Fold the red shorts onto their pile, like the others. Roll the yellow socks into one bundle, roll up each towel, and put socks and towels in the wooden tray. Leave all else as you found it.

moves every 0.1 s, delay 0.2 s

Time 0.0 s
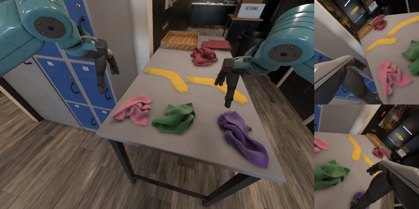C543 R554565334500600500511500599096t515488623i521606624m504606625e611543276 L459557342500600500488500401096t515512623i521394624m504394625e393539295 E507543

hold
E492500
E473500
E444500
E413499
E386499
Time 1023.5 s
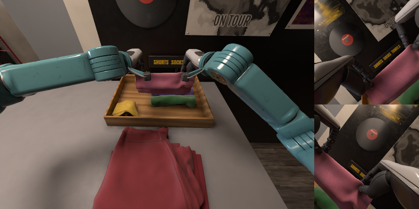C543 R526561363485586549492450586003t517532625i522550626m504549626e592569291 L484561364514586549491550414000t516468623i521453624m505455624e405539296 E500543

hold
hold
hold
hold
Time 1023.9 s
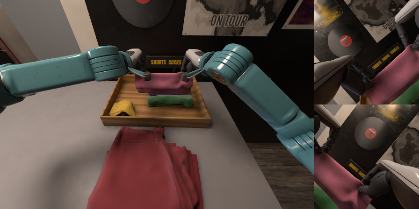C543 R526561364485586549492450586003t517532625i522550626m504549626e593569291 L484561364515586549491550414000t516468623i521453624m505455624e405539296 E500543

hold
hold
hold
hold
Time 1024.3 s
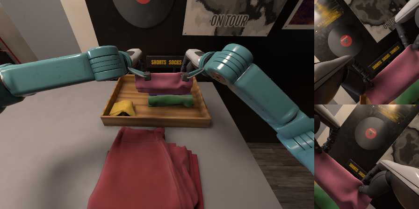C543 R526561364485586549492450586003t517532625i522550626m504549626e593569291 L484561364515586549491550414000t516468623i521453624m505455624e405539296 E500543

hold
hold
hold
hold
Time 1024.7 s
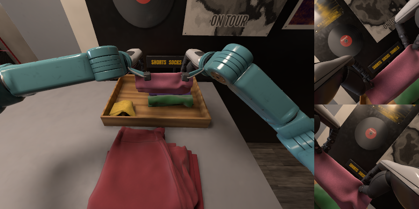C543 R526561364485586549492450586003t517532625i522550626m504549626e593569291 L484561364515586549491550414000t516468623i521453624m505455624e405539296 E500543

hold
hold
hold
hold
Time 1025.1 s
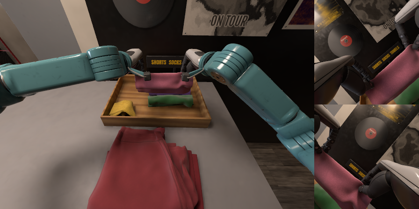C543 R526561364485586549492450586003t517532625i522550626m504549626e593569291 L484561364515586549491550414000t516468623i521453624m505455624e405539296 E500543

hold
R503502498 L503502498
R506505495499500500500 L506505495499501500500
R509508492 L510508493498502500500
R512510490498500499500 L511510491498502500500
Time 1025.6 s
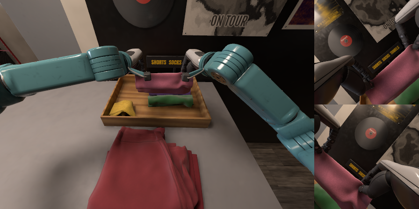C543 R527561363485586549492450586003t517532625i522550626m504549626e594570290 L485561364515586548491550414000t516468623i521453624m505455624e406540296 E500543

R512513490 L512512490
R511514490498500500500 L511514490499502500500
R508516490 L509516491
R506516491499500500500 L506517492499501500500
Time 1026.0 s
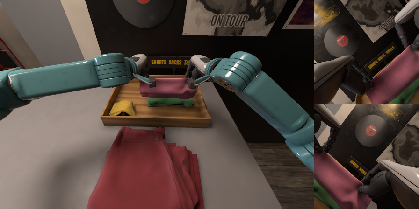C543 R532566359486587547491452587003t517532625i522550626m504549626e599572285 L490566360516587546489548413000t516468623i521453624m505455624e408543297 E500543

R503518492 L503518492
R501519493 L501518492e499507499
R500519493 L500519493
R500519494 L500520494
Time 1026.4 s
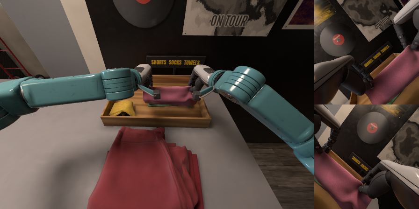C543 R534574355486588546491453588003t517532625i522550626m504549626e602576281 L492573356517588545487547413000t516468623i521453624m505455624e408547297 E500543

R500520496 L499520497
R500520499 L499520500
R500519504501500500500 L500519504502500500500
R500518509503500500500e500506495 L500517508503500500500
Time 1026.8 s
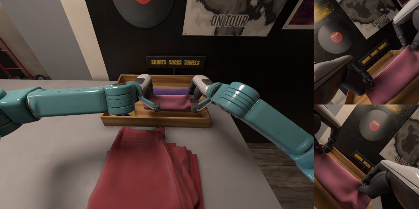C543 R534582353486588546491453588003t517532625i522550626m504549626e603581277 L492582354517588545487547413000t516468623i521453624m505455624e408552297 E500543

R500515513505500500500 L500515513504500500500
R501512516505500500500 L500512516505500499500e503507500
R501511517506500501500 L501511516506500499500
R501511517507500501500 L501510517507500499500
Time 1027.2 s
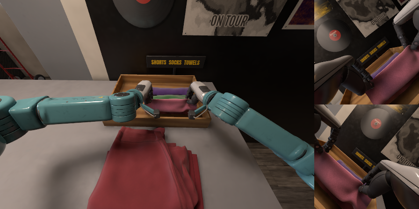C543 R534588356486586549491449586003t517532625i522550626m504549626e603583275 L492588357516586548487550415000t516468623i521453624m505455624e409556296 E500543

R501511516507500501500 L500511517507500499500
R500510516508500501500 L500510516508500498500
R500508513509500501500 L500509512509500498500
R501506508508500501500 L500506508508500499500
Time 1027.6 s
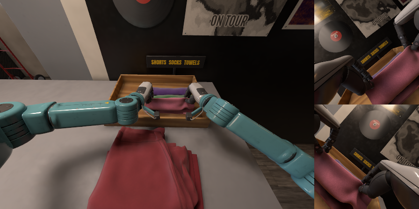C543 R534594365485580558492440580003t517532625i522551626m504549626e600587273 L492593366518580557488560421000t516467623i521453625m505455624e411561296 E500543

R500503504505500500500 L500503504
L500501502502500499500
hold
hold
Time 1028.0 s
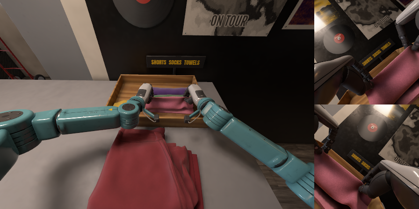C543 R535595368484574565493434574003t517532624i522551626m504550627e599590272 L492595369519575564489566426000t516467623i521453625m505454624e412565295 E500543

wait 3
L499499499
hold
L500500500
hold
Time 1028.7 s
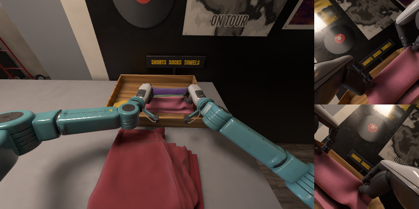C543 R534596368484574565492433574003t517532624i522551626m504550627e599590272 L492595369520574565489567427000t516467623i521453625m505454624e411565295 E500543

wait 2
R500500497502500501500 L500500498501500500500
R500501494503500501500 L500501495502500500500
R500501492503500500500 L499502492502500500500e498500499
R499502490502500500500 L499502490502500500500
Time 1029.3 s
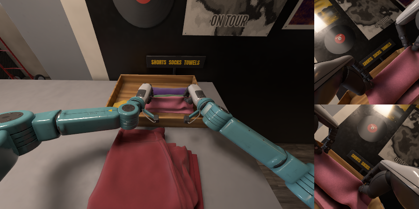C543 R534596368484573566493432573003t517532624i522551626m504550627e599591270 L492595369520573565489568427000t516467623i521453625m505454624e411566295 E500543

R499502489 L500503489
R500503489 L500504489499500501500
R500504490497500500500e505497498 L499504490496500501500
R499505491494500500500 L499504491494500501500
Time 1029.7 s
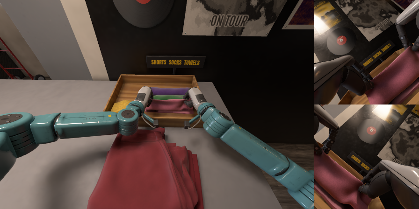C543 R534596364484572568493431572003t517532624i522551626m504550627e599593268 L492596365520572567489569429000t516467623i521453625m505454625e410566294 E500543

R499504492492500499500 L500505491492500501500
R500505492490500499500 L500505492490500501500
R500505492489500499500 L501505493489500502500
R500505493488500499500 L500505494488500502500
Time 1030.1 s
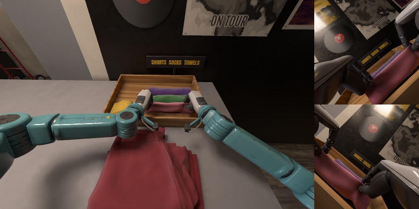C543 R534598360484577562493436577003t517532625i522551626m504549626e601591267 L491599361518577561488563423000t516467623i521453625m505454624e409566294 E500543

R500505495488500499500 L500505494488500502500
R499505496488500499500 L500505495488500502500e502489504
R499506496488500498500 L501505496488500502500e503488505
R500505497488500498500 L500505497488500502500
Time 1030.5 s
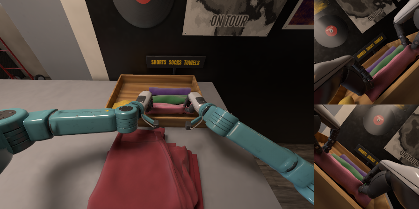C543 R534601356485586548492450586003t517532625i522550626m504549626e602588270 L491601357516587547487549414000t516468623i521453624m505455624e409563295 E500543

R500505497488500499500 L500505497488500501500
R499504497488500499500 L500504497489500501500
R500503498490500499500 L500503498491500501500
R500502499493500500500 L500502499493500501500
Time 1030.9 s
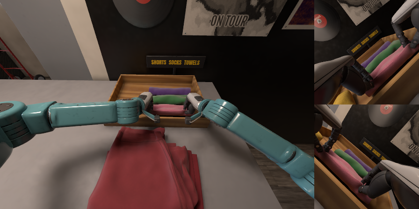C543 R534604354487595530491469595003t517532625i522550625m504549626e600585276 L491604355514595528486530406000t516468623i521453624m505455624e411558297 E500543

Rt502536484
R500500500499500500500
hold
hold
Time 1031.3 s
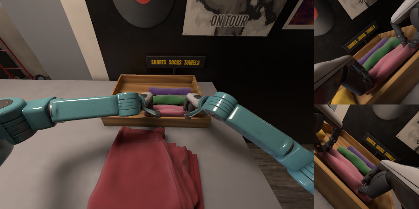C543 R534605353488597522491477597003t517531625i522549625m504548626e600584277 L491605354513597521485522404000t516468623i521453624m505455624e412557297 E500543

Rt502535485i496477488m501488493 Lt503471488i497520489
R500499500t501526490i498486493m501495496 L500499500t502478493i499512494m500502498
Rt499510497i499504500m500509499 Lt500493499i500494500m499489501
Rt498497500i501515500m499517500 L500499500t500504500i501483501m499483501
Rt500495500i503512499m499516500 Lt500507501i503483501m500484501
Rt499493500i502513499m500512500 Lt499509501i502485500m500486501
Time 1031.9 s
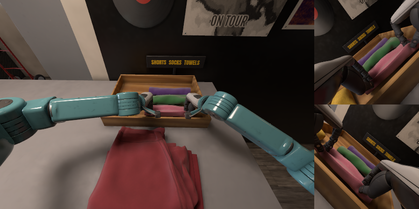C543 R534604353488597522491477597007t516533624i519554626m505554625e600584277 L491605354513597521485523404002t516466624i519448625m504449624e412557297 E500543

Ri501507500m500504500 Lt499504501i500494500m500493501
Rt500499500i500502500 Lt500501500m500497500
Rm500498500 Li499501500
Li500501500
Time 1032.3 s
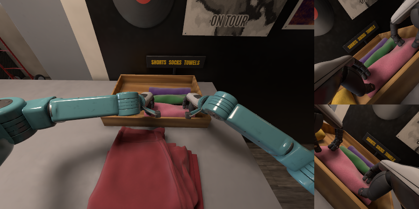C543 R534604353488597522491477597026t515527624i522568625m504568625e600584277 L491604354513597521485523404026t515473624i522432625m504433626e412557297 E500543

hold
R500499500
R500495498 L500495498
R500490496 L500490496
R500488495 L499488495
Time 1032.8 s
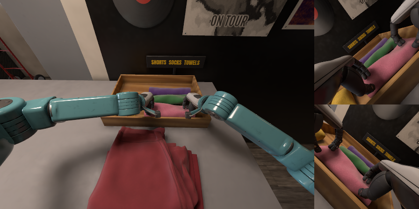C543 R534604353488597522491477597025t515527624i521567625m504566625e600584277 L491604354513597521485522404025t515473624i521433625m504433625e412557297 E500543

R500488495 L499488495
R500488495 L500488495e499490501
R500488495 L500488495
R500492496 L500492496
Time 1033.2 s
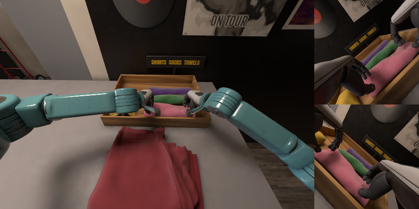C543 R534599351488597522491477597025t515527624i521567625m504566625e600582278 L491599352513597521485523404025t515473624i521434625m504433625e411555297 E500543

hold
hold
R501494499499500499500t500498500i500502500m500503500 L498494499499500501500t500503500i500497500m500497500
R502487497497500499500t500492500i500508500m500508500e502490507 L496487497497500501500t500508500i500492500m500492500
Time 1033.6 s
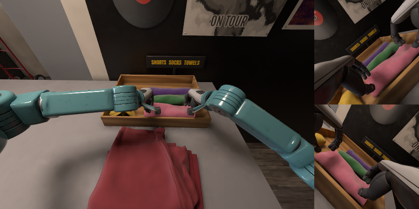C543 R534597350488597522491477597025t515527624i521567625m504566625e601581278 L491597351513597521485523404025t515473624i521434625m504433625e410552298 E500543

R504480494496500499500t500490500i500510500m500510500e503485509 L494480495496500501500t500510500i500490500m500491500
R506475492495500499500 L493475493495500501500m500493500
R508472491494500499500 L491472493494500500500
R509472491493500499500 L490472493494500500500
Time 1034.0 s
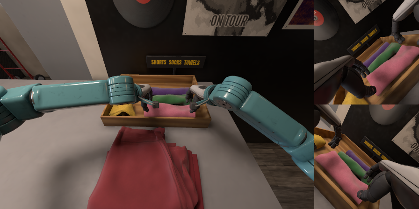C543 R536588347489598517491482598043t515518624i521576625m504576625e601576282 L489588348511598516485517403043t515482624i521424625m504424625e408547297 E500543

R509473491493500499500 L489473492494500501500
R509474491493500500500 L489474492494500501500e495480497
R510474490494500500500 L488474492494500501500
R511475490494500499500 L487475493493500502500
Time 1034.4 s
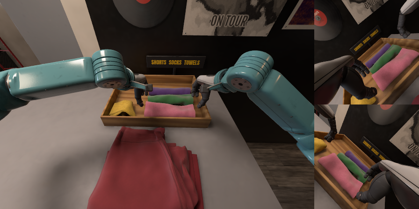C543 R540577343490599507490492599045t515517624i521577625m504577625e602569285 L484577345511599507485508401045t515483624i521423625m504423625e405539296 E500543

R510480492494500499500 L489480494494500501500
R507486495496500500500e504485502 L492486496496500501500
R504493498498500500500e505489500 L496493498
L499498499
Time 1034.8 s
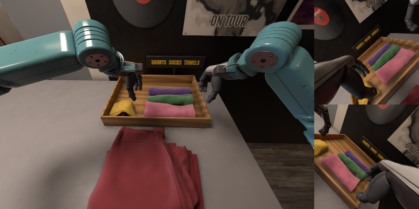C543 R544568339491600499490500600045t515517624i521577625m504577625e603562287 L479568342509600499485500401045t515483624i521423625m504423625e403534294 E500543

R500500500 L500500500
hold
hold
hold
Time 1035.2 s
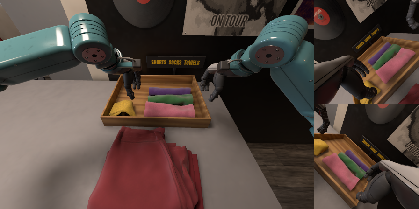C543 R544567339491600499490500600045t515517624i521577625m504577625e604561287 L479567342509600499485500401045t515483624i521423625m504423625e403534294 E500543

hold
hold
hold
hold
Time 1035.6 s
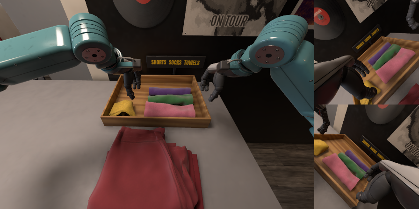C543 R544567339491600499490500600045t515517624i521577625m504577625e604561287 L479567342509600499485500401045t515483624i521423625m504423625e403534294 E500543

hold
hold
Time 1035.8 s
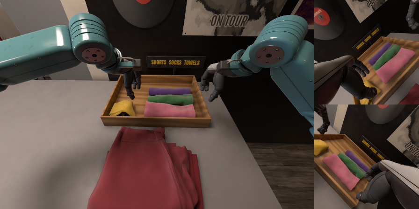C543 R544567339491600499490500600045t515517624i521577625m504577625e604561287 L479567342509600499485500401045t515483624i521423625m504423625e403534294 E500543

hold
hold
hold
hold
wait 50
done
